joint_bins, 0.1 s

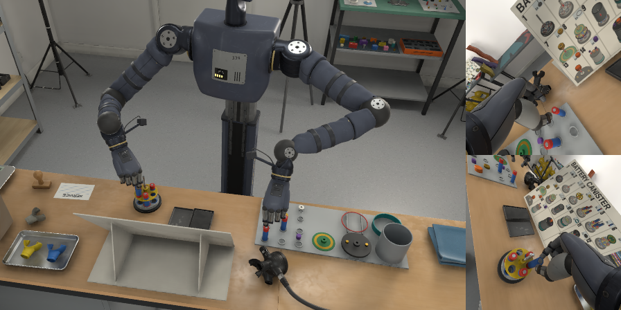R joints 27 41 -24 107 62 -77 -18, 514 -206 119, -1 0 -100, 64 77 0, 5, tips 15 33 125, 16 61 126, 6 45 64, -10 43 57, -22 42 51. L joints 73 61 -92 115 40 -60 68, 531 249 116, 0 0 -100, -100 0 0, 15, tips 15 -26 124, 16 -68 125, 6 -43 74, -10 -41 66, -22 -39 60. Torso joints 829. Base. Camera 1375 335 1112, -73 -18 -66, -26 96 3

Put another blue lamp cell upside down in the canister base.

128 127 127 126 127 129 127 0 128 128 128 128 128 128 128 128 128 128 128 128 128 128 128 128 128 128 128 128 128 128 40 128 128 128 128 128 128 128 128 128 128 128 128 128 128 128 128 128 128 128
